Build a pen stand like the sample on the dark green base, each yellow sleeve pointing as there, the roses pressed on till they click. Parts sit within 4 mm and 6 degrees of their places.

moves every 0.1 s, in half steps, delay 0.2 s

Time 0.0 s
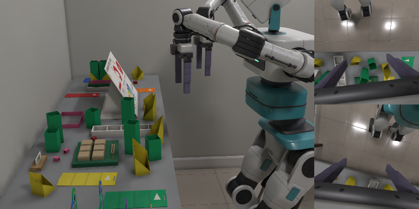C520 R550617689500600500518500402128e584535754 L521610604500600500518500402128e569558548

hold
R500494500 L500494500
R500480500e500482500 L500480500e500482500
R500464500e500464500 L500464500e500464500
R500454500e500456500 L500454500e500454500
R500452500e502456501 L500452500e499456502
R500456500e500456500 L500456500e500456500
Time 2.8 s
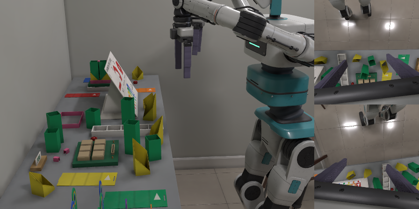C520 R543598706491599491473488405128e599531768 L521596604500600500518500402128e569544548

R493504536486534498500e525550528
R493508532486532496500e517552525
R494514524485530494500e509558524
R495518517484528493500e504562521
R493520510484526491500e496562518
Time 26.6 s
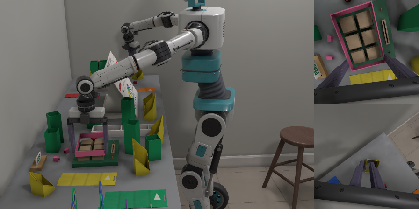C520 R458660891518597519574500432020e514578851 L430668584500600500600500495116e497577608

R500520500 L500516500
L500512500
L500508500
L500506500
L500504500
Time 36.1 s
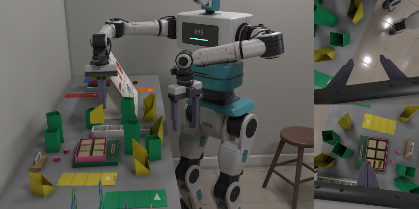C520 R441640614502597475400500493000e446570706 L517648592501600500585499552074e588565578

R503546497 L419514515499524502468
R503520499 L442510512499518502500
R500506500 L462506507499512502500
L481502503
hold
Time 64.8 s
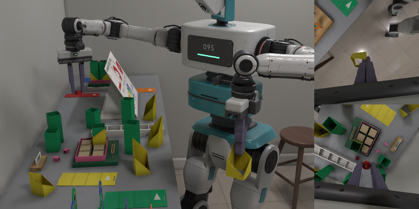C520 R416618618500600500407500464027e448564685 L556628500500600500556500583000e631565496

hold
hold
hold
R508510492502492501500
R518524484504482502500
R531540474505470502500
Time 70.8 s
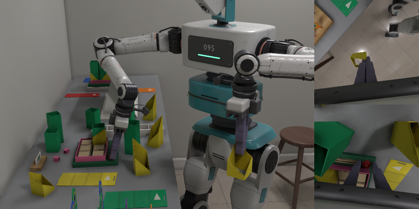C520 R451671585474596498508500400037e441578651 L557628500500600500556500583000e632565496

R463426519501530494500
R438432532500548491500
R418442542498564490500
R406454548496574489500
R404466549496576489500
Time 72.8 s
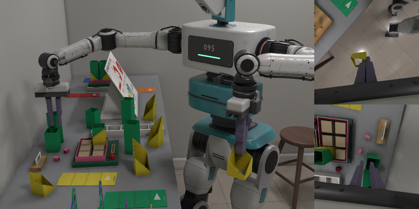C520 R392651613500600500400500497020e442573668 L557628500500600500556500583000e632565497

R500536500500502500500 L452500534500504500500
R500538500 L434500545500506500500
R500534500 L416500557500508500500
R500528500500500500480 L404500565500508500500e387480489
R500516500 L398500568500508500500e378482499
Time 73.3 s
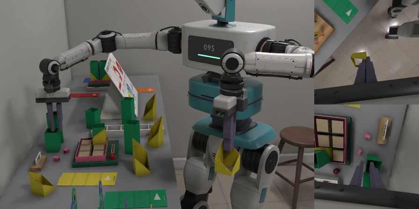C520 R392659613500600500400500498020e442577666 L544628508500600500559500581000e614563492

R500506500 L397498570501508503500e380484510
L397500570501508503500
L400500567499508502500
L412500560500508500500
L425498550501508503500
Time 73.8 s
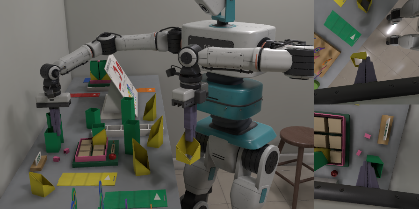C520 R392662613500600500400500498000e442577666 L516628527501600500565500576000e581559496

L444498537
L463500523501502503500
L483500510
R500498500 L495500502
R502488501
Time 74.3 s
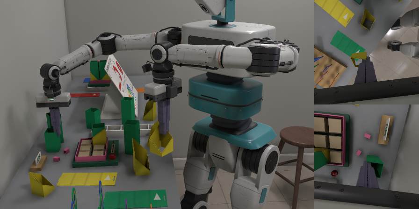C520 R392662613500600500400500498000e442577666 L501628538500600500568500573000e567559502

R500476500
R500462500
R502450501
R507448499
R516450498
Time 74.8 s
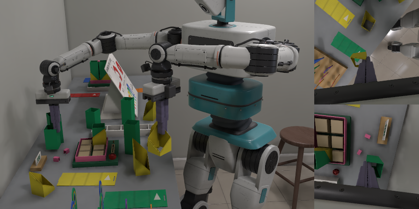C520 R392655613500600500400500498000e442575668 L500628537500600500568500573000e567559502

R537442495
R558432493e511468535
R575422489e511472535
R585414490e511478533
R590410489e510478526
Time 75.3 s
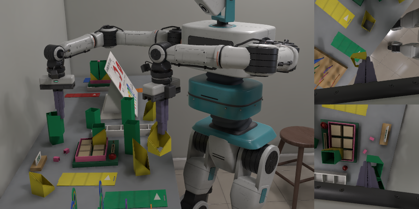C520 R399641612499600500400499498000e443570673 L500628537500600500568500573000e567560502

R594410489e508476517
R595408487e506474507
R593408487e503470497
R593408487
R590410489
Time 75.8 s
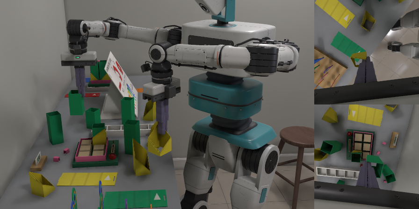C520 R426614609499600500400499498000e446562679 L500628537500600500568500573000e567559502

R579418489501498498500
R566430490
R549448493e505466485
R533464495e507468494
R516480498e505480498
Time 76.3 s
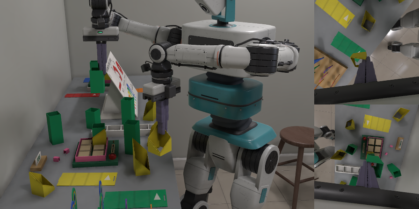C520 R446594606498600500400498497000e446555676 L500628537500600500568500573000e567559502

hold
hold
hold
hold
R501500498 B501500494
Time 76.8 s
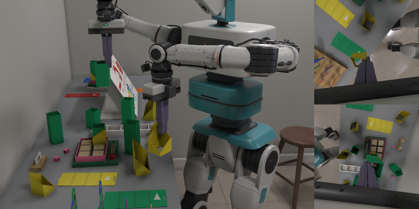C520 R450589606499600500400499497000e448550675 L500628537500600500568500573000e567559502

B503500483
B506500471
R498502504 B508500459
L499500502 B510499449
L498500504498502499500 B512499441
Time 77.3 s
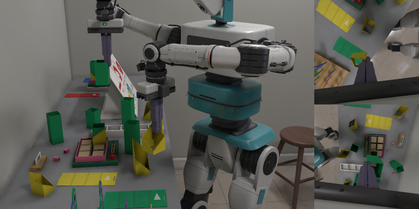C520 R448589612499600500400499503000e449550679 L494628541500600500573500569000e561559501

R499500502 B514499434
B514499428
B515499424
B515499423
B515499424
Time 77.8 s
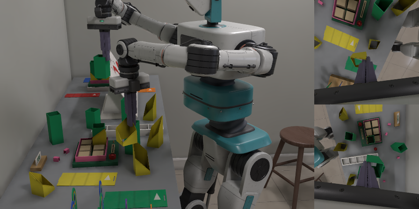C520 R445589641499600500405499531000e465550707 L469628560500600500589500546000e520559505

B514499426
B514499430
B513499437
B511500445
B509500454
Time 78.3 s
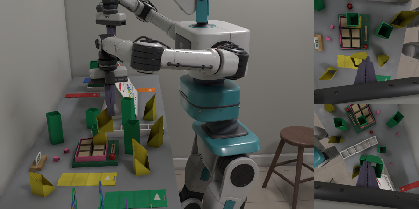C520 R449589670500600500417499555000e486550728 L450628585500600500598500520000e484559518

L501500498502500501500 B507500464
B505500476
R499500497 B502500488
hold
L502498496
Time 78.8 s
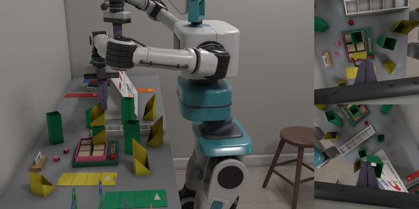C520 R453589682500600500424500565000e497550735 L444628597500600500600500508000e470559527

hold
hold
L500502500
L499512502
L498528505
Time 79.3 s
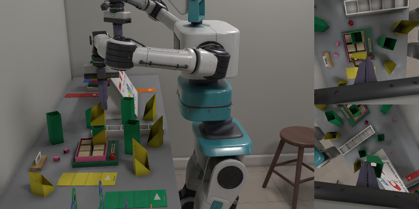C520 R453589681500600500424499565000e497550734 L445628597500600500600500508000e470559526

L493546510
L494560515
L494566515498500499500
L494564515
L493552510
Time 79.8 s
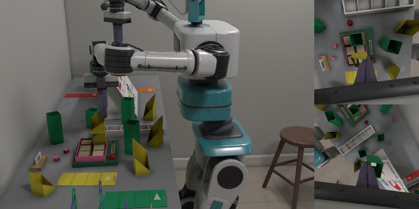C520 R453589681500600501424499565000e497550734 L443641600500600500600500508000e468566530

L494536508
L494526513
L494520519
L495518515
L499518506
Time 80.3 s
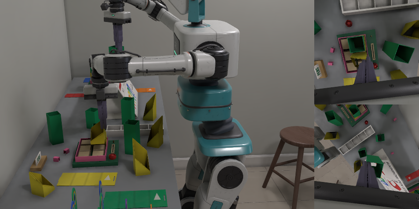C520 R453589681500600501424499565000e497550734 L441651603500600499600500508000e467572534

L499518502
L499516502
L499516502
L500516500
L500514500500502500500
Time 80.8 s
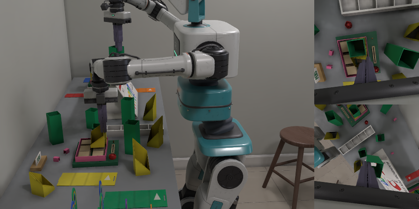C520 R453589681500600501424499565000e497550734 L441656604500600499600500508000e466574536

L502512501
L504514502
L504514502
L502514501
L502512501
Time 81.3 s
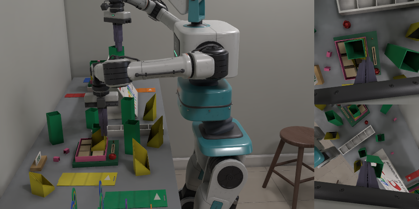C520 R453589681500600501424499565000e497550734 L442660605500600499600500507000e466576536

L502510501
L500508500
hold
hold
hold
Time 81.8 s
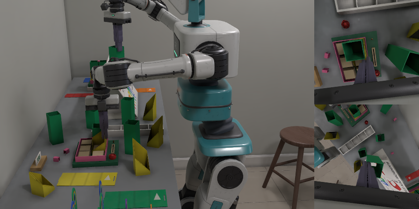C520 R453589681500600501424499565000e497550734 L442662605500600499600500507000e466578536

L500500500500500500513
hold
hold
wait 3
R500502491500498500500 L500490500
R497506477500494500500 L500474500
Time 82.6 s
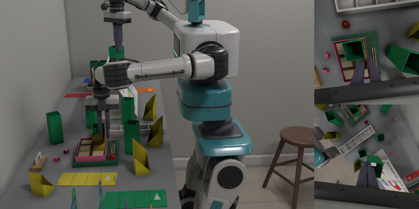C520 R453589681500600501424499565000e497550734 L442662605500600499600500507013e466578536

R494514458500488500500 L500454500
R491524437500482500500 L500438500
R487532416500478500500 L496440494
R485540400500474500500 L489456484498502499500
R485546391498470499500e439490436 L478476466496506500507
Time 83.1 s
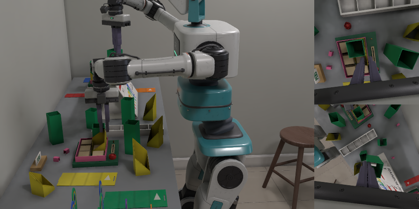C520 R451593670500600501417499556000e489549728 L442651605500600500600500507013e467571535

R484550388498468499500e439494429 L459492445494512499500
R484552388497468501500e440502423 L441502421491516500500
R481554389497470501500 L429510403489520500500
R483554390497470501500 L422512394488522501500
R483556390499470502500 L421514393488522501500
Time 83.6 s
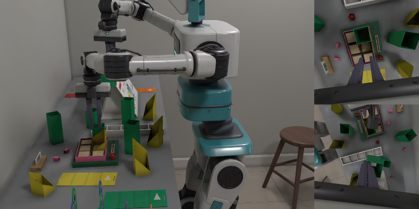C520 R447606640500600501405500531000e472548707 L431647590500600494600500497020e468570529

R484556392499470502500 L421514393488522501500
R483558394498472499500 L419514392488524503500
R484558403498474499500 L418514394489524504500
R485554419499478502500 L418512394489524504500
R490544443499484502500 L424508399489522506500
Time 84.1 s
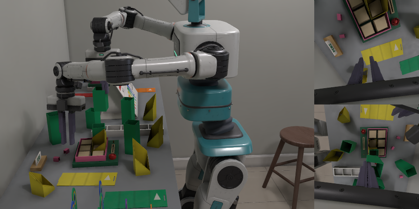C520 R443621611501600501400501504000e461555680 L410651560497599484597500476020e470572525

R495536467497490501500 L431504413489518506500
R496524485 L447500433491514505500
L461498454494512504500
R500502500499500502500 L476498474497508503500
L490500489
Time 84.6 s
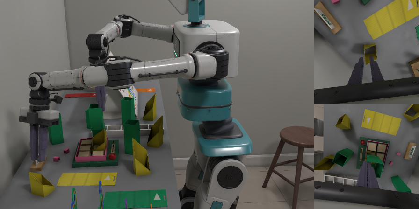C520 R441631600501600500400501493000e459560672 L392653537491597477592500460020e468575528

R499498502 L496500498
hold
hold
R500512500 L501516503500502500500
R500522500 L500532504
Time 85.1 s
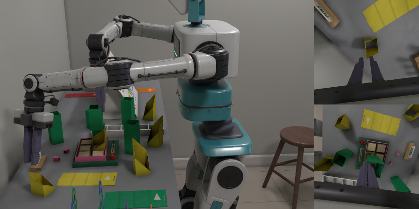C520 R441631600500600500400500493000e459560672 L390653534489597476591500458020e468575529

R500528500e498508495 L501544503500502500500
R500528500502500501500e499506493 L499546502
R504526502e499506497 L500544500
R507524505 L500538500500500500480
R506522507 L500520500
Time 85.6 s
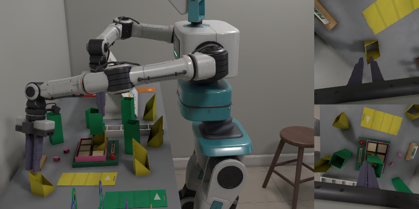C520 R441637600499600501400500493000e459562672 L390662535489597477590500457020e468581531

R506522507 L499506502
R504524506
R501526503
R500528500
R498526499
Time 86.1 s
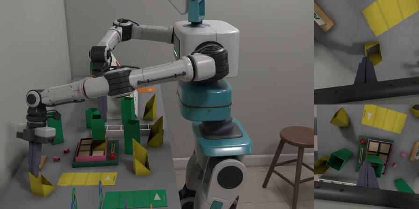C520 R443643601499600501400499493000e459564673 L390666535489597476590500457000e468583532

R497524497
R496524494
R495522496
R497518497
R501516498
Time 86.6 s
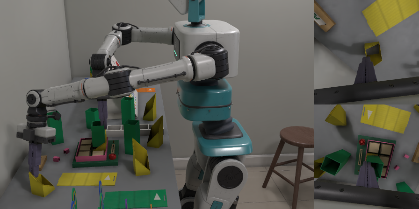C520 R442651600500600501400500493000e458569671 L390666535489597476590500457000e468583532

R500516500
R500516500
R500516500
R500512500
R500508500
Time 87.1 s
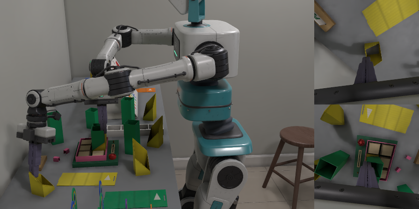C520 R442655600499600501400499493000e458571671 L390666535489597477590500457000e468583532

R500504500
R500502500
hold
hold
R500500500500500500513
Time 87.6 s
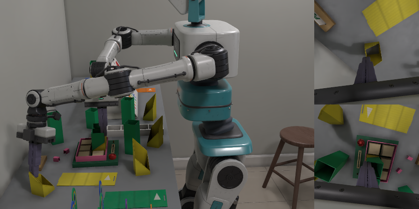C520 R442657600499600501400499493000e458572671 L390666535489597477590500457000e468583532

hold
hold
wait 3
R500496500 L500498500
R500484500 L500490500
R499468502 L501476498
